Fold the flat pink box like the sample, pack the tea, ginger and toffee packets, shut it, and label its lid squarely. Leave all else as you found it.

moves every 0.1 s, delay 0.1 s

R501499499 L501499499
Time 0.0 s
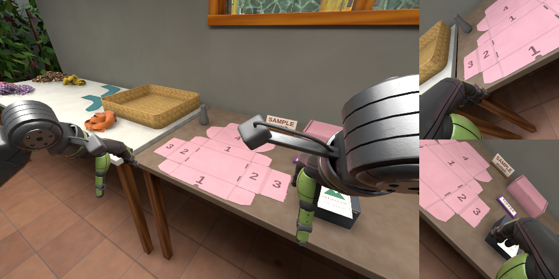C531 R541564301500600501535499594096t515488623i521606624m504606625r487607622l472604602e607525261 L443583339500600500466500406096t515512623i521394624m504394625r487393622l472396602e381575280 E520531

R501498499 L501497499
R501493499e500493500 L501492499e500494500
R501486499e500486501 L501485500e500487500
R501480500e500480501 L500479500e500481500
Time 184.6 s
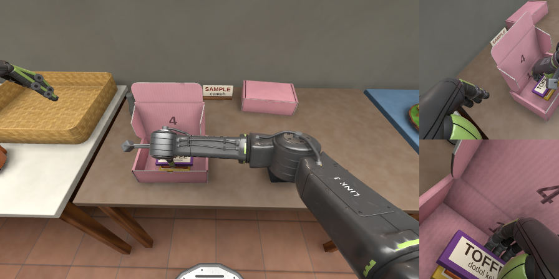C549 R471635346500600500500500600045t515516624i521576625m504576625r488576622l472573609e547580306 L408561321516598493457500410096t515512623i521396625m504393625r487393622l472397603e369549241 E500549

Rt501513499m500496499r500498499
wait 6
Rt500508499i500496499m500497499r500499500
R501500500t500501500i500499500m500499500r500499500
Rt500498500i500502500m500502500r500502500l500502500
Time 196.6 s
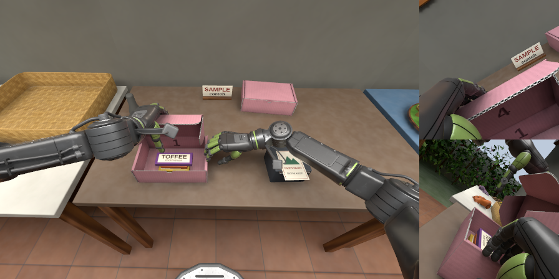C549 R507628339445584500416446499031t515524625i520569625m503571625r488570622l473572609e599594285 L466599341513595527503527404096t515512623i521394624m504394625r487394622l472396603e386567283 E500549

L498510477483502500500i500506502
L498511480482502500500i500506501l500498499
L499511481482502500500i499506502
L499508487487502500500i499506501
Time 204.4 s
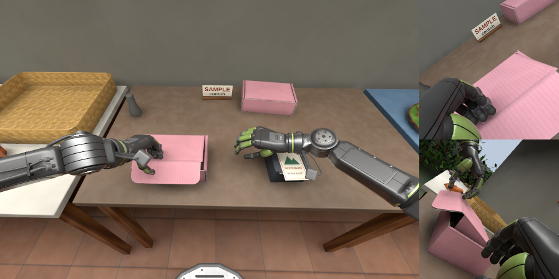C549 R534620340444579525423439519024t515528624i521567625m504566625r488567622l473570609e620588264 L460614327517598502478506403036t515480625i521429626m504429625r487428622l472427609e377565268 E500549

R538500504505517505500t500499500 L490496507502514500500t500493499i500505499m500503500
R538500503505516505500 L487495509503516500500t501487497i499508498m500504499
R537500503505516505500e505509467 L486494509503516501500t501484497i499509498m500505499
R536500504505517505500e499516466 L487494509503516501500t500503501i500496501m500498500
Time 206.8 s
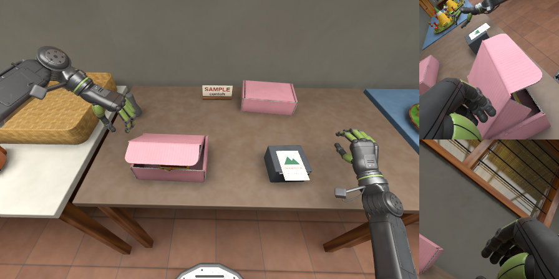C549 R614620353499543590500410543025t515527624i521567625m504566625r488567622l473570609e591623228 L431602350506599488400506502032t515477625i521430625m504430626r487430622l472427609e391560288 E500549

hold
hold
L501500499
hold
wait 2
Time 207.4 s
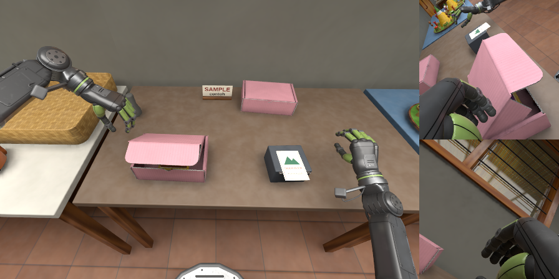C549 R614620353499543590500410543025t515527624i521567625m504566625r488567622l473570609e591623228 L432602350506599488400506502032t515477625i521430625m504430626r487430622l472427609e391560288 E500549

B498502500
B491508500
R500498498 B481517500
B472525500
B464532501
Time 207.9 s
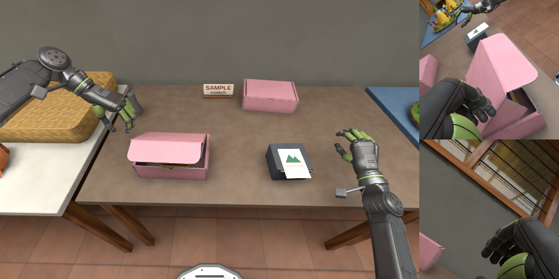C549 R613621351499543590500410543025t515527624i521567625m504566625r488567622l473570609e588623224 L431602349505599487400506502032t515477625i521430625m504430626r487430622l472427609e387560284 E500549

B458537501
B455541501
B454542500
B455541500
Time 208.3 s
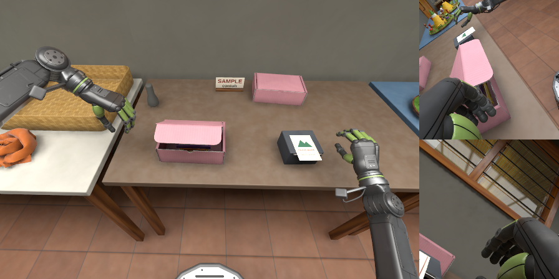C549 R614620352499543591500409543025t515527624i521567625m504566625r488567622l473570609e589623226 L432602350506599488400506501032t515477625i521430625m504430626r487430622l472427609e388560286 E500549

B458538501
B462533501
B469527500
B478520500
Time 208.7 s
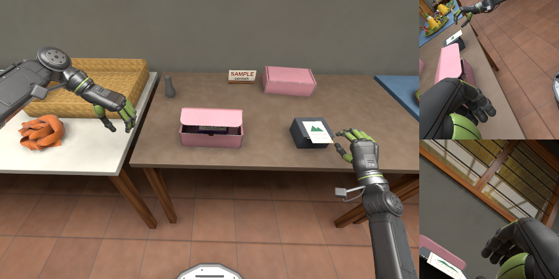C549 R615620353499543591499409543025t515527624i521567625m504566625r488567622l473570609e591623228 L432602351506599488400507501032t515477625i521430625m504430626r487430622l472427609e391560288 E500549

B487512500
hold
hold
hold
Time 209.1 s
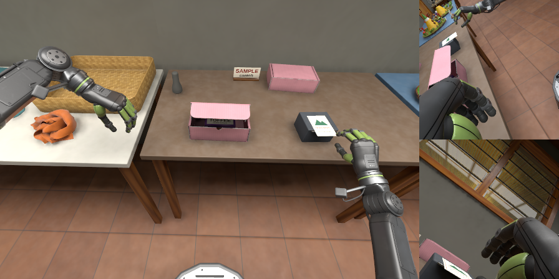C549 R615620353499542591499409542025t515527624i521567625m504566625r488567622l473570609e592623230 L432602351506599488400506501032t515477625i521430625m504430626r487430622l472427609e392560289 E500549

hold
hold
hold
hold
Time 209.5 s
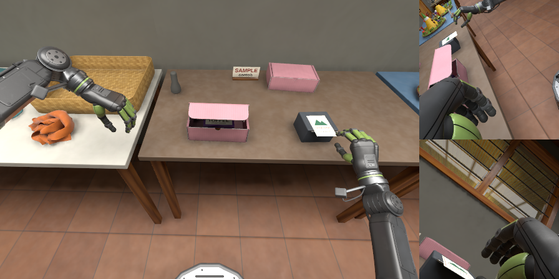C549 R614620352499543590499410543025t515527624i521567625m504566625r488567622l473570609e591623228 L432602350506599488400506502032t515477625i521430625m504430626r487430622l472427609e390560288 E500549

hold
hold
hold
R487487491500499500500t500497500i500503500m500504500r500503500l500503500 L510498495501493499500t500509500i500491500m500491500r500491500l500492500
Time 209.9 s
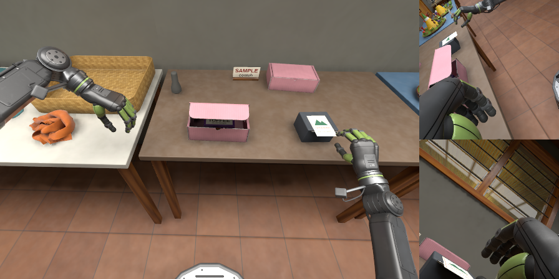C549 R614620353499543590500410543025t515527624i521567625m504566625r488567622l473570609e591623228 L432602350506599487400506501032t515477625i521430625m504430626r487430622l472427609e391560288 E500549

R474476484500498499500 L519497492501486499500t500520500i500479500m500481500r500481500l501483500
R472479486498494498500 L522496490501484499500t500522500i500478500m500480500r500482501l500481499
R475489492497489497500 L523496490501484498500m500485499r500485500
R479496496496485496500 L524497491501484498500l500494498
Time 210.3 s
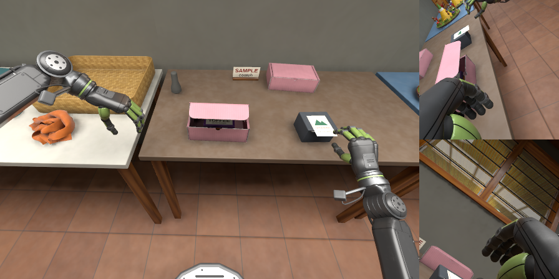C549 R605613348495545589495411544031t515524624i521570626m504570625r488570622l473572609e598619221 L440601348509599490402507482071t515496625i521409626m504411626r487412622l472409608e385561282 E500549

R480499498495483496500e531479502 L524497492501484498500
R480500498495483496500e530478505 L524496492502484498500
R480500497495483495500 L523496491502483499500
R480499497495483495500 L523496490501483498500
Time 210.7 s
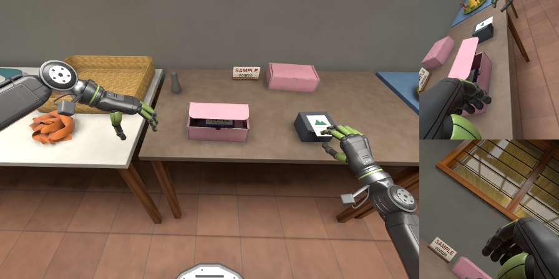C549 R595613347477552582478415547031t515524624i521570626m504570625r488570622l473572609e610609222 L450600345513599495409510459079t515500625i521406626m504406625r487406622l473405607e381560277 E500549

R480499498495483495500 L523496490501484498500e496493495
R480499498495483495500 L523497491501484498500
R480499498495483495500 L523496491501484498500
R480499498495483495500 L524496491501484498500
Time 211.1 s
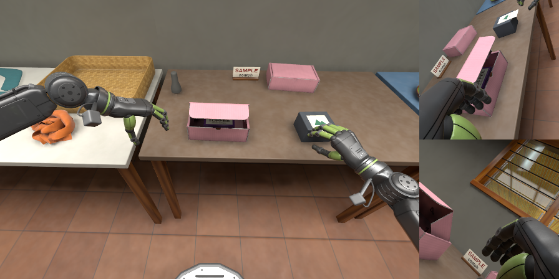C549 R585613346461560570459421545031t515524624i521570626m504570625r488570622l473572609e618601229 L460599342516599500422512438079t515500625i521406626m504406625r487406622l473405607e380558275 E500549

R479499498496483495500 L524496491501484498500
R479499498495484496500e509485523 L523497490501484498500
R479498498495484496500e508486525 L523497490501484499500
R480498498495483495500e504489526 L523497491501484499500
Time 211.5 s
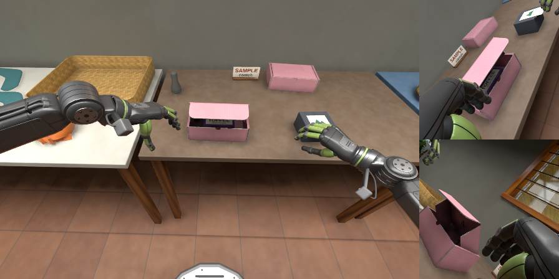C549 R576614345450568554443428539031t515524624i521570626m504570625r488570622l473572609e622596239 L471598338517598506440515422079t515500625i521406626m504406625r487406622l473405607e383558279 E500549

R479500498495483495500e500494528 L523496492501483498500
R479499499495484495500e497495528 L523496492501483498500
R479499499495484495500e494498529 L523497491501484498500
R479498499496483495500e492498530 L523496491501484498500
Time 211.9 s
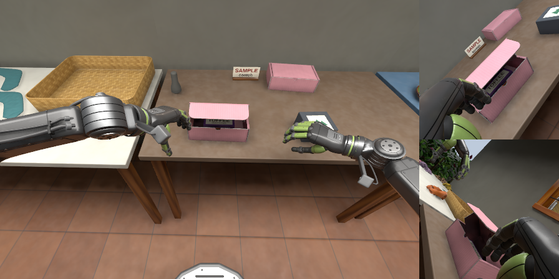C549 R566615344444575535429435528031t515524624i521570626m504570625r488570622l473572609e621593251 L481598335517598511461517410079t515500625i521406626m504406625r487406622l473405607e391560288 E500549

R478499499496483496500 L523496491501483499500
R478499499495484496500 L523496492501483499500e537502529
R477499499495484495500 L523497492501484498500e538502526
R477499499495483495500 L522497491501484498500e542502524
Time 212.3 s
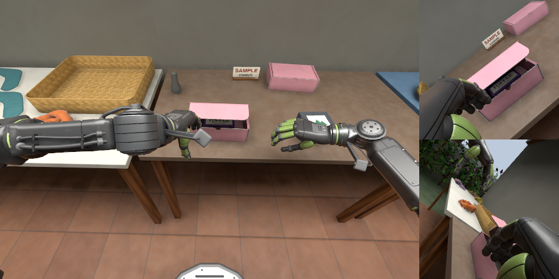C549 R557615343443581515420442513031t515524624i521570626m504570625r488570622l473572609e616593265 L492596332516597517485519403079t515500625i521406626m504406625r487406622l473405607e406562300 E500549

R479499499496484495500 L521497491501485499500
R487499498497491497500 L513497495501491500500
R495498498499497499500
hold
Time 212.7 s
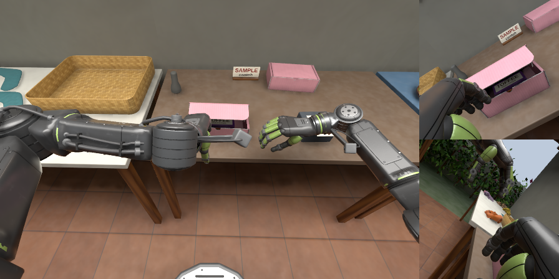C549 R550615342447585500415447501031t515524624i521570626m504570625r488570622l473572609e611592273 L499595329513597521502521402079t515500625i521406626m504406625r487406622l473405607e418562306 E500549

hold
hold
L499500499
hold
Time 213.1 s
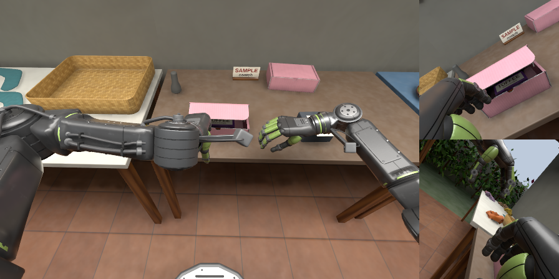C549 R550615342447585500415447500031t515524624i521570626m504570625r488570622l473572609e611592273 L499595330513597521502521402079t515500625i521406626m504406625r487406622l473405607e418562306 E500549

L498500498
hold
hold
hold
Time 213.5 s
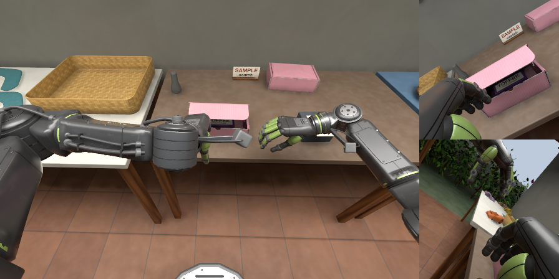C549 R550615342447585500415447500031t515524624i521570626m504570625r488570622l473572609e611592273 L499596329513597521502521402079t515500625i521406626m504406625r487406622l473405607e417562306 E500549

B503500500
B511499498
B522498497
B533498495
